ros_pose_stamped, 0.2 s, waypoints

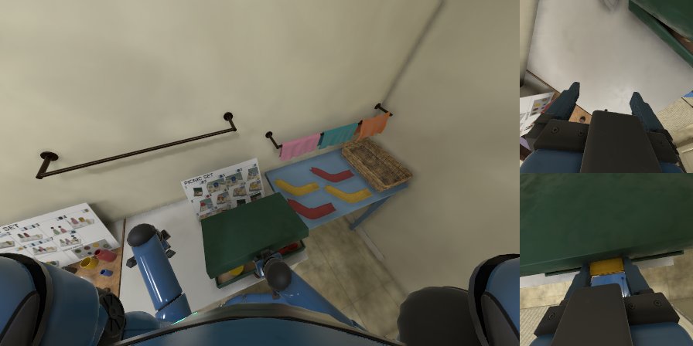R 324 -18 196, 42 17 -89, 38 -93 0, 60. L 371 411 204, 15 15 -98, -66 -72 -21, 94. Base. Head 0 50. Camera 150 0 982, 62 0 -78, 0 -100 0
right_pose: {position: {x: 0.3243, y: -0.0178, z: 0.1962}, orientation: {x: -0.955, y: -0.186, z: -0.226, w: 0.045}}
right_gripper: {position: 0.0598}
left_pose: {position: {x: 0.3712, y: 0.4110, z: 0.2039}, orientation: {x: -0.926, y: 0.363, z: -0.040, w: 0.097}}
left_gripper: {position: 0.0940}
base: {forward: 0.0000, left: 0.0000, turn_left: 0.000}
head: {pan: 0.002, tilt: 0.874}

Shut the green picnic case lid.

right_pose: {position: {x: 0.3174, y: -0.0206, z: 0.1760}, orientation: {x: -0.959, y: -0.187, z: -0.208, w: 0.041}}
right_gripper: {position: 0.0539}
left_pose: {position: {x: 0.3718, y: 0.4110, z: 0.2037}, orientation: {x: -0.926, y: 0.363, z: -0.040, w: 0.097}}
base: {forward: -0.0001, left: 0.0002, turn_left: 0.000}
head: {pan: -0.001, tilt: 0.874}
